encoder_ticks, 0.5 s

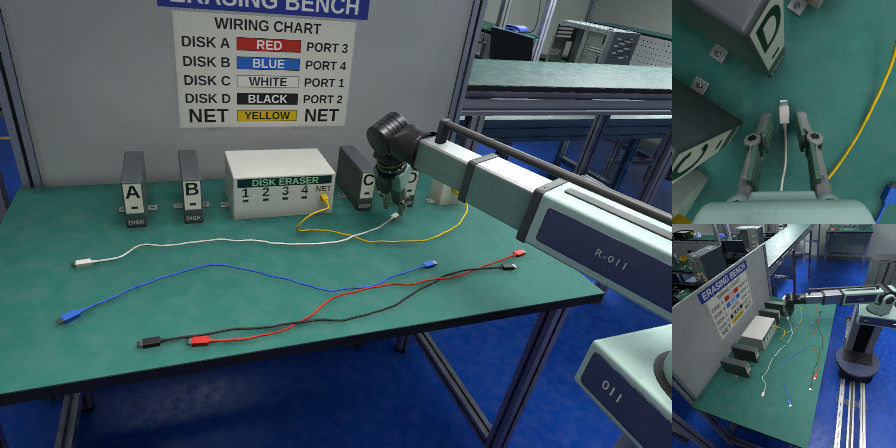R joints 68 92 108 100 -24 -86 77, 221 -674 842, -34 -24 -91, -57 82 0, 30. Torso joints 535. Base. Camera 737 226 1364, -33 -80 -50, -94 32 10
2822,3095,108,100,1772,1065,2928,30,535,0,0,2048

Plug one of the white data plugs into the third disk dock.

2824,3074,108,100,1772,1085,2935,30,535,0,0,2048
